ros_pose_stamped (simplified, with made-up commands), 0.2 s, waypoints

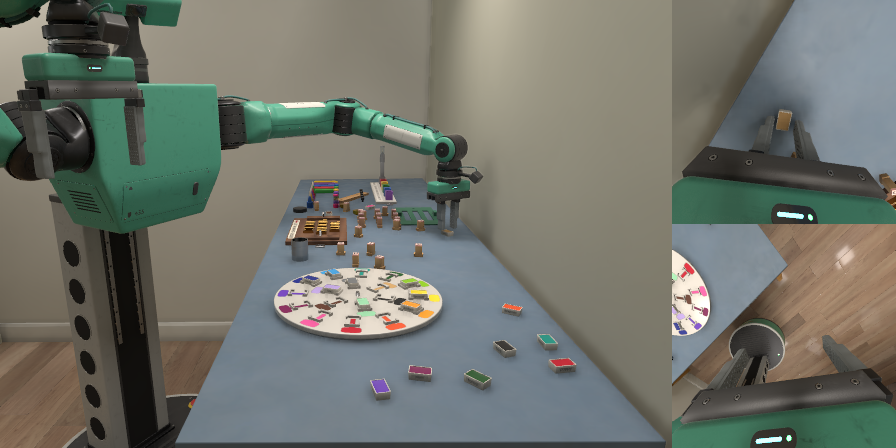R 451 -361 310, 0 0 -100, 0 -100 0, 110. L 568 576 30, 1 0 -100, -54 -84 0, 30. Base. Camera 1021 -722 387, -51 82 -25, 85 53 -1
right_pose: {position: {x: 0.4511, y: -0.3614, z: 0.3099}, orientation: {x: -1.000, y: 0.000, z: 0.001, w: 0.000}}
right_gripper: {position: 0.1100}
left_pose: {position: {x: 0.5684, y: 0.5764, z: 0.0303}, orientation: {x: -0.960, y: 0.281, z: -0.002, w: 0.002}}
left_gripper: {position: 0.0295}
base: {forward: 0.0000, left: 0.0000, turn_left: 0.000}

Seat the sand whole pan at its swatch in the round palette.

right_pose: {position: {x: 0.4509, y: -0.3615, z: 0.3099}, orientation: {x: -1.000, y: 0.000, z: 0.000, w: 0.000}}
left_pose: {position: {x: 0.5679, y: 0.5763, z: 0.0217}, orientation: {x: -0.960, y: 0.281, z: -0.002, w: 0.002}}
base: {forward: -0.0001, left: 0.0001, turn_left: 0.000}
